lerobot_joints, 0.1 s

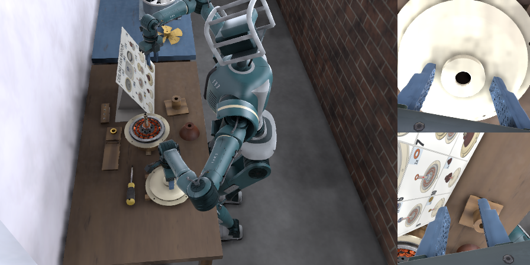R joints 113 60 -105 109 -77 91 -91, 427 -277 230, 1 1 -100, -66 -75 -1, 36. L joints 99 75 -124 137 -107 71 83, 290 277 58, 0 0 -100, 32 -95 0, 68. Torso joints 349. Base. Camera 158 1118 1371, 1 -64 -76, -100 -6 3
{"right_j1.pos": 113.1, "right_j2.pos": 60.1, "right_j3.pos": -104.8, "right_j4.pos": 109.2, "right_j5.pos": -77.4, "right_j6.pos": 90.7, "right_j7.pos": -91.1, "right_grip.pos": 33, "left_j1.pos": 99.1, "left_j2.pos": 74.6, "left_j3.pos": -123.9, "left_j4.pos": 136.6, "left_j5.pos": -107.4, "left_j6.pos": 71.0, "left_j7.pos": 82.8, "left_grip.pos": 62, "t1.pos": 349.0, "forward.pos": 0.0, "left.pos": 0.0, "turn_left.pos": 0.0}

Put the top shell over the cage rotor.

{"right_j1.pos": 113.1, "right_j2.pos": 60.1, "right_j3.pos": -104.8, "right_j4.pos": 109.2, "right_j5.pos": -77.4, "right_j6.pos": 90.7, "right_j7.pos": -91.1, "right_grip.pos": 33, "left_j1.pos": 98.7, "left_j2.pos": 74.5, "left_j3.pos": -124.0, "left_j4.pos": 136.5, "left_j5.pos": -107.8, "left_j6.pos": 70.6, "left_j7.pos": 82.9, "left_grip.pos": 62, "t1.pos": 349.0, "forward.pos": -0.1, "left.pos": -0.1, "turn_left.pos": 0.0}
